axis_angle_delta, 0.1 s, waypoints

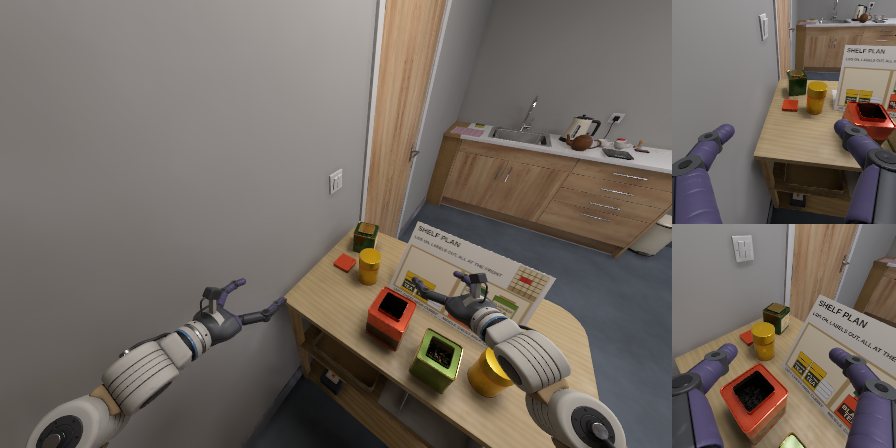R 456 -254 1185, 92 15 -35, 16 -99 0, 95, tips 0 -56 146, 0 55 147. L 415 180 1185, 84 -41 -35, -44 -90 0, 103, tips 0 60 146, 0 -60 147. Base. Head 0 38. Camera 98 0 1635, 79 0 -62, 0 -100 0

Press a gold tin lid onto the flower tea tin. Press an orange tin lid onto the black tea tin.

right position: 0.1 0.0 0.0; rotation: -0.06 -0.08 1.00 0.6; gripper: 9.5; thumb: 0.0 0.0 -0.1; index: 0.0 0.0 0.0
left position: 0.0 0.0 0.0; rotation: 0.69 0.53 0.49 0.6; gripper: 10.4; thumb: 0.0 0.0 0.0; index: 0.0 0.0 0.0
base: 1.4 0.1 -12.9
head: -0.3 0.2
